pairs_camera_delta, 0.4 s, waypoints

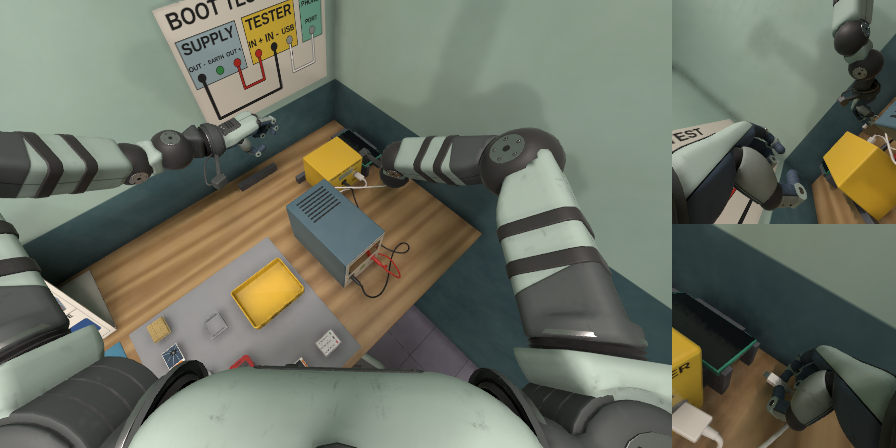R 151 -144 809, -26 21 94, 75 -57 33, 1, tips 15 30 90, 15 51 91, 5 38 53, -8 36 48. L -149 -189 623, 47 6 88, -60 75 27, 15, tips 14 -20 91, 14 -59 92, 5 -36 62, -9 -34 56. Base. Head 1 60. Camera 1470, 0 -50 -87

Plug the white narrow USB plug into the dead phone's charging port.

R: position x=+1 y=+0 z=+3 rotation rx=+0.4 ry=+0.0 rz=+0.0 grip=-1 thumb thumb_x=+1 thumb_y=+9 thumb_z=-5 index index_x=+2 index_y=-9 index_z=-5 ring ring_x=+0 ring_y=-1 ring_z=+1 | L: position x=+0 y=+0 z=+0 grip=-1 thumb thumb_x=+0 thumb_y=+0 thumb_z=+0 index index_x=+0 index_y=+1 index_z=+0 middle middle_x=+0 middle_y=+0 middle_z=+0 ring ring_x=+0 ring_y=+0 ring_z=+0 | base forward=+0 left=+0 turn_left=+0.0 | head pan=+0.0 tilt=-0.1
